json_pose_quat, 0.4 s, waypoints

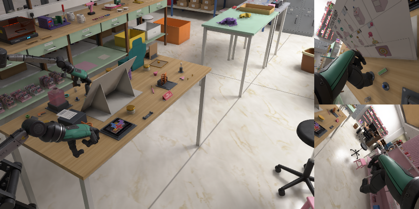R 498 -283 340, 33 -4 -94, 84 47 27, 24, tips 16 20 106, 17 74 108, 6 43 74, -10 40 66, -22 39 60. L 473 616 118, 1 24 -97, -100 7 0, 16, tips 17 -25 106, 17 -68 108, 7 -43 74, -10 -40 66, -21 -39 60. Base. Camera 541 -1085 1004, 20 82 -53, 97 -24 0
{"right": {"position": [0.498, -0.283, 0.340], "rotation": [0.151, 0.509, 0.844, 0.069], "gripper": 0.024, "thumb": [0.016, 0.020, 0.106], "index": [0.017, 0.074, 0.108], "middle": [0.006, 0.043, 0.074], "ring": [-0.010, 0.040, 0.066], "little": [-0.022, 0.039, 0.060]}, "left": {"position": [0.473, 0.616, 0.118], "rotation": [0.087, -0.677, 0.726, 0.083], "gripper": 0.016, "thumb": [0.017, -0.025, 0.106], "index": [0.017, -0.068, 0.108], "middle": [0.007, -0.043, 0.074], "ring": [-0.010, -0.040, 0.066], "little": [-0.021, -0.039, 0.060]}, "base": [0.000, 0.000, 0.000]}

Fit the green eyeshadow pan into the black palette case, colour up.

{"right": {"thumb": [0.016, 0.019, 0.106]}, "left": {"position": [0.476, 0.619, -0.008], "rotation": [0.088, -0.670, 0.732, 0.083], "gripper": 0.015, "thumb": [0.017, -0.026, 0.106]}}
